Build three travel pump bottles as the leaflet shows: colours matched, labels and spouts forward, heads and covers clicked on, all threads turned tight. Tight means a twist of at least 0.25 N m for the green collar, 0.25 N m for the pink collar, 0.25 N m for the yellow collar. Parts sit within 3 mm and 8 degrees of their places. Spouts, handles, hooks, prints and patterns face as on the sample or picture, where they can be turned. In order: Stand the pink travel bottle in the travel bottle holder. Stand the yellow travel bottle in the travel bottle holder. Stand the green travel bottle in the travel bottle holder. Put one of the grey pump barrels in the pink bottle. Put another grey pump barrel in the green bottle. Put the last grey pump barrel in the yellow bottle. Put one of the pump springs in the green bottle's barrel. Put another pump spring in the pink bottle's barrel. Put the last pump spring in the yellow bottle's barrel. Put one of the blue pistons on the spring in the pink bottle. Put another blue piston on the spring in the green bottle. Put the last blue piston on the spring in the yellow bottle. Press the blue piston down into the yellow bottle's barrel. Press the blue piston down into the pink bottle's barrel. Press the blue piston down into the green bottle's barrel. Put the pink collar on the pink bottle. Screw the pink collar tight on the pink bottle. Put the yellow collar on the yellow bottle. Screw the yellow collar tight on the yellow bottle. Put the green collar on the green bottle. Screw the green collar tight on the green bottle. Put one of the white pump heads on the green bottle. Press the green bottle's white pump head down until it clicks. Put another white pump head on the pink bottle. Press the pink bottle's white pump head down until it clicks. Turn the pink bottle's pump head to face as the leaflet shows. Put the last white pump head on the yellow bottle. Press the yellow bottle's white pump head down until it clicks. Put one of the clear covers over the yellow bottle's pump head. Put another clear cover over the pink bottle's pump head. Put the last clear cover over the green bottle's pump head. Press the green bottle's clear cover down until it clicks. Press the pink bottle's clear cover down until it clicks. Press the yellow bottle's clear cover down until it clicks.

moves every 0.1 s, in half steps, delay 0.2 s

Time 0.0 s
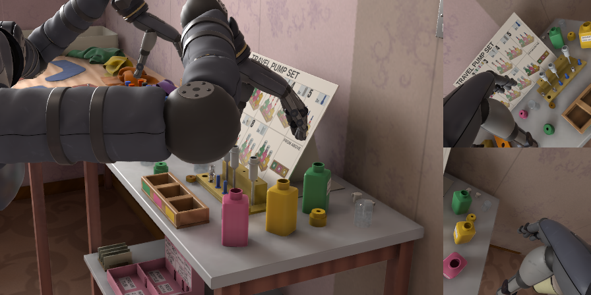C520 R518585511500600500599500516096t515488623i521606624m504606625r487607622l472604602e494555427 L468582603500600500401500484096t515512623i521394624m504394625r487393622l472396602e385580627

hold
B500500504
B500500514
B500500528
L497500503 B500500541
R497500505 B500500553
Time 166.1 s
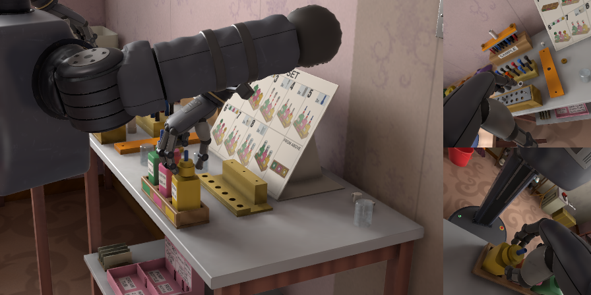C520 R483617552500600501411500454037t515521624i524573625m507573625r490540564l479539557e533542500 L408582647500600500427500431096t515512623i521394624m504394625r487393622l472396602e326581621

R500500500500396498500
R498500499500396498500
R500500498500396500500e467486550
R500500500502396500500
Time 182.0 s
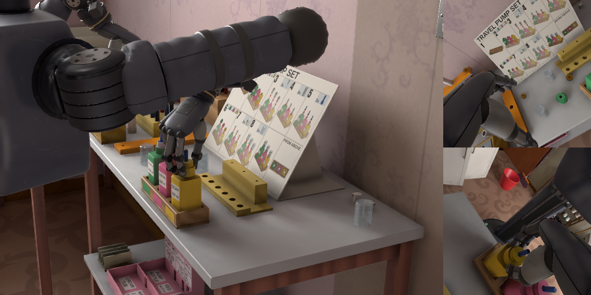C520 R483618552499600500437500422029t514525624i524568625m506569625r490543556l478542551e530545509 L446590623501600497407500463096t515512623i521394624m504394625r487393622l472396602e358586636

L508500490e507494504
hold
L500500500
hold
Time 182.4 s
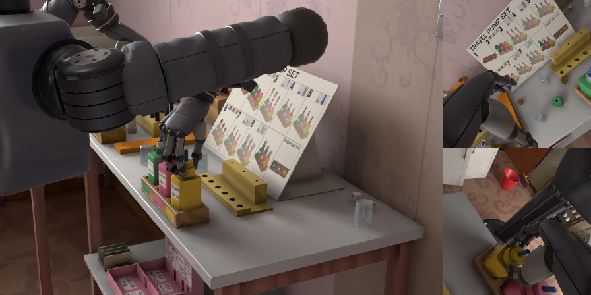C520 R483618552499600500437500422029t514525624i524568625m506569625r490543556l478542551e530545509 L449590619500600500405500468096t515512623i521394624m504394625r487393622l472396602e363583637

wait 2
Lr500502500
Li501500500m501500500r500520501l501508504
Li502500500m502500500r501551487l503537506
Li502500500r502561457l507561486
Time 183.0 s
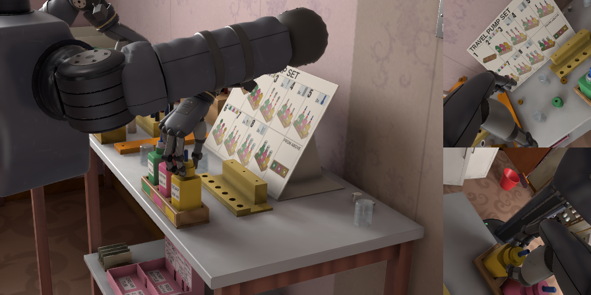C520 R483618552499600500437500422029t514524624i524568625m506569625r490543556l478542551e530545509 L449590619500600500405500468096t515512623i521394624m504394625r487394622l472396602e362583637

Lr502539448l506551460
Lr502513465l504524457
Rt502508499 Lr501501488l500503476
Ll500500492
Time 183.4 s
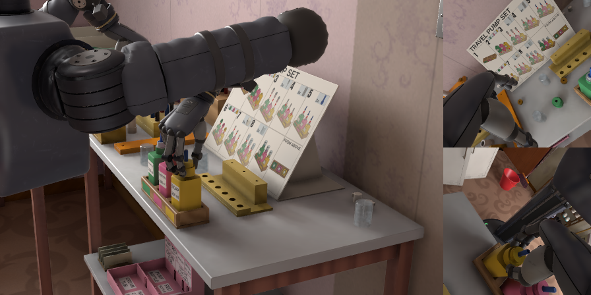C520 R483618552499600500437500422029t514524624i524568625m506569625r490543556l478542551e530545509 L449590619500600500405500468096t515512623i523395624m506394625r489459582l478458588e362583637

Rt501506499i499497499m500497499 L502502500t500496501i500507501m500504500r500500496l500500495
Rt500502500i500499500m500499500 L511516495500492500500t500488501i500515501m500512500
Rt499499500i500501500m500501500 L520534489500482500500i500514500m500512500
Rt499498500i500502500m500502500 L531560484502472500500t500487500i501511500m500512500
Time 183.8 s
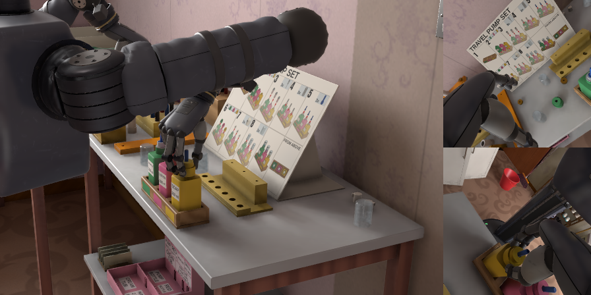C520 R483618552499600500437500422029t515524624i524568625m506568625r490543556l478542551e530545509 L449590619500600500405500468096t515511623i523397625m506395625r490460569l479461562e363583637

R500496500t499497500i500503500m500504500 L540584480502466500500t500488500i501512500m500512500
R500478500m500503500 L542596479500464500500t500487500i500512500m500512500
R500456500 L538602480500466500500t500488500i500505500m501512500
R500438500i500501500e495460489 L531604484502472500500t500496500i500504500m501505500
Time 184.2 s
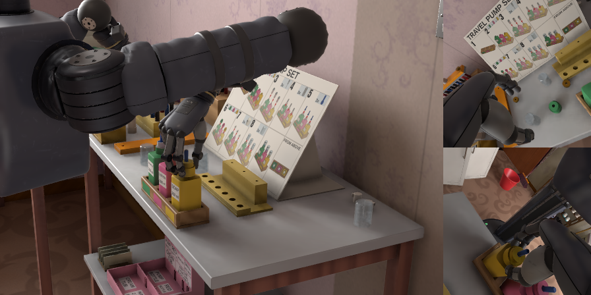C520 R483618552500600500437500422034t514522625i524570625m506571625r490543556l478542551e530544509 L456602616500600500413500451066t515495624i524415625m506411625r490460566l478461560e370591636

R501426498500496500500t501500500i500501500r500498504l500498504 L523602486502478500500t500497500m500504500
R513416493500480500500l500499503 L515586492500486500500
R525410485500460500500r500498506l501498506 L507566496500494500500t501485498i499507499m500508498r500499498l501499498
R538420480500444500500i500501500l500500503 L501536498t500497500i500502500m500502500r500499500l500500499
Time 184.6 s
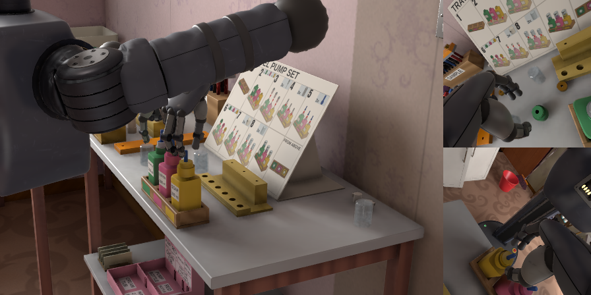C520 R483605552500600500438500421037t514521625i524572625m506573625r490543557l478541552e529537507 L463624612500600500425500433048t515485624i524423625m507422625r490460566l478461560e376603630

R544436479500436498500r500500504l500500503e482446492 Lt500502500i500498500m500499500
R546450476500432498500r500500502l500500502e470426487 Lt499506501m500497501r500500501l500500501
R546458476498430499500r500500502e466422480 Li500498500
R548464476498430499500r500500502e466428471
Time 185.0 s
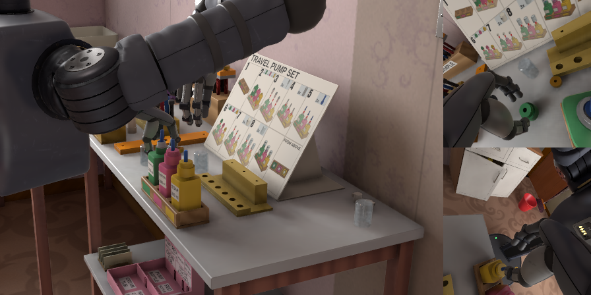C520 R491588548499600501471501404037t515521625i524573625m506573625r490541563l478540557e527528504 L464634612500600500427500431039t515480624i524426625m506425625r490459566l478461559e375607627

R548468476500430498500l501500501e468432463
R547472474500430500500e467436453
R547474474500430500500l500499501e470444446 L500500500
R548476476500430498500l500499501e495478437
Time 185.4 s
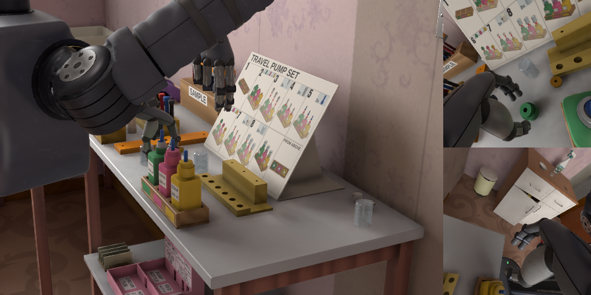C520 R501580543500600500523500403037t515521625i524573625m506573625r490541565l478540558e520512498 L464633612500600500427500431044t515483625i524424625m506424625r490460566l479461560e375607627

R548476476500430498500r500499500e517510430
R548478476500430500500e524522422
R548480476500432500500e520524415
R547482474500432498500e518532409
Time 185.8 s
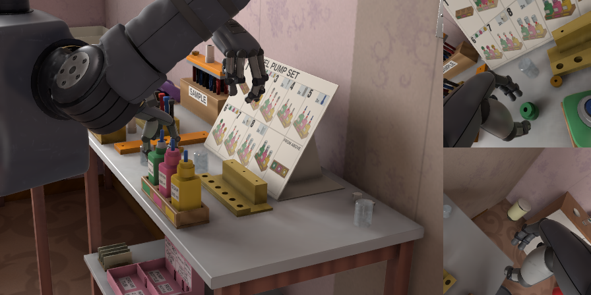C520 R511574538500600500569500427037t515521625i524573625m506573625r490541566l478539560e519507484 L463634612500600500427500431044t515483625i524424625m506424625r490460566l479461560e374607627

R546484476500430498500e514542402
R546484476500430500500e511552398
R548486476500430500500e507564397
R547486474500430498500e501572399
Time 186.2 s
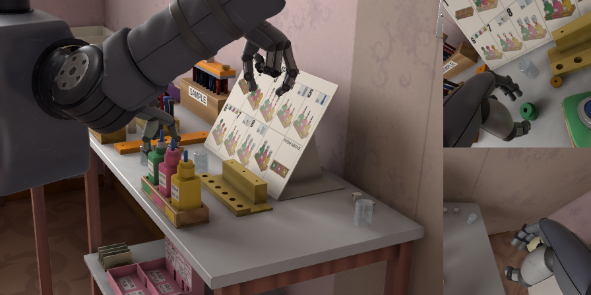C520 R521570532500600500596500471037t515521625i524573625m506573625r490540566l479539560e523514464 L464633612500600500427500431044t515483625i524424625m506424625r490460566l479461560e374607627

R547488474500432498500e495578406
R546488476500432500500e489580416
R544490477500432500500e484576430
R536496481500444498500
